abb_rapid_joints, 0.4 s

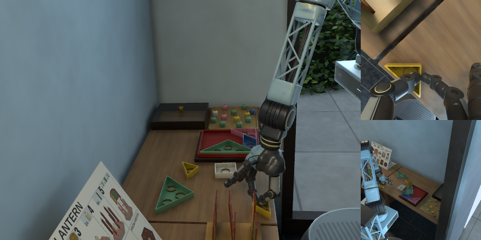R joints -47 48 -6 109 -11 15 106, 572 421 832, 19 1 -98, 60 -79 11, 0, tips 0 -12 175, 30 108 170, 0 8 178, -30 113 166. Torso joints 570. Base. Camera 762 1536 1551, 3 -93 -37, -100 0 -6
MoveAbsJ [-46.7,48.2,-5.6,109.0,-11.2,14.6,106.4], vmax, fine, tool0;
g_MoveTo 0.0;
Set_thumb [0.0,-11.8,175.1];
Set_index [30.3,108.0,170.2];
Set_middle [0.0,8.0,177.8];
Set_ring [-30.3,112.5,166.4];
Set_torso [569.8];
Set_base [0.0,0.0,0.0];

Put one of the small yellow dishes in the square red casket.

MoveAbsJ [-46.4,45.0,-5.4,110.0,-10.9,16.8,105.6], vmax, fine, tool0;
Set_thumb [0.0,6.3,166.2];
Set_index [30.3,109.1,169.2];
Set_middle [0.0,-22.5,160.1];
Set_ring [-30.3,99.4,174.5];
Set_base [0.1,0.0,0.0];
